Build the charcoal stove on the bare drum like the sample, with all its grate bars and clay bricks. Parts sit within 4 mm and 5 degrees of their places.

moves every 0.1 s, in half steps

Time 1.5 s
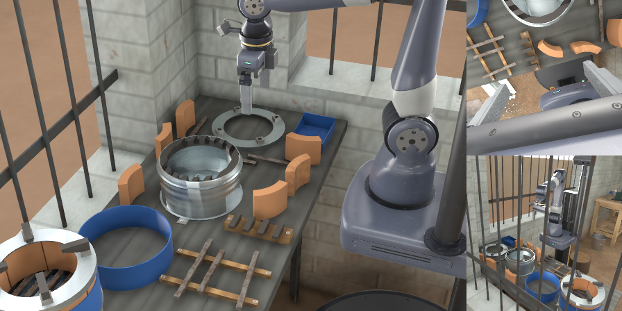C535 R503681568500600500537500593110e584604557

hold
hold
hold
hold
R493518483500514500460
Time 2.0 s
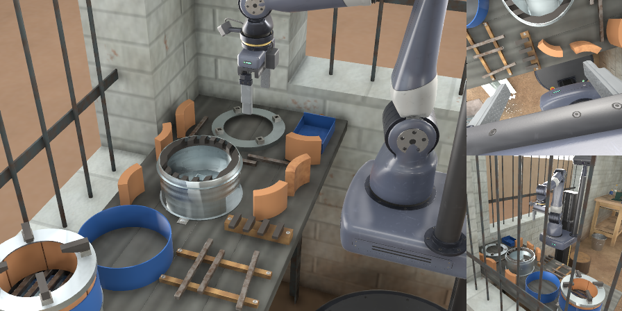C535 R503682568500600500539500592110e585604557

R483538463500528500460
R471560442500544500460
R464574430500556500460
R461584422500560500460
R460584421498562501468
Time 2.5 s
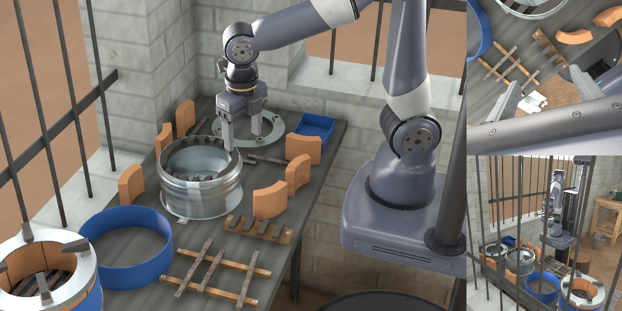C535 R494701550501600501576499564069e571605556

R460586418498564501500
R460584421498562501500
R460582421500562503500
R460584421500564503500
R459584419498564501500
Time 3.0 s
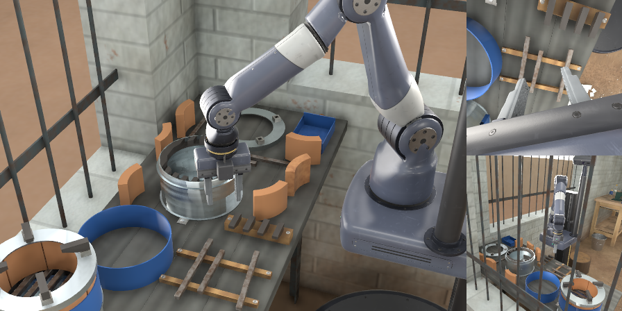C535 R482724528500600500600500510050e549613547

R460584421498562501500
R463576428498556501500
R467568435498550501500
R476548453498538501500
R486530473500524503500
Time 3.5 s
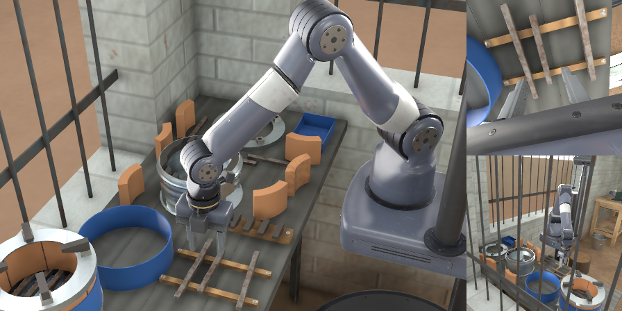C535 R474742511500600500594500466050e532626534

R493512487
R499502496500502500500
R501498502
hold
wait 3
R504496502
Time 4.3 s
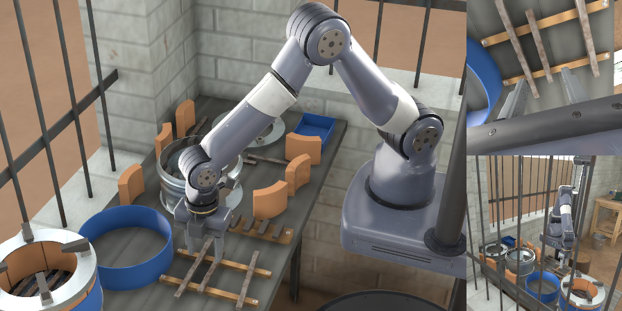C535 R473743510500600500593500463050e531627533

hold
hold
hold
R504522509500502500476
R507546517
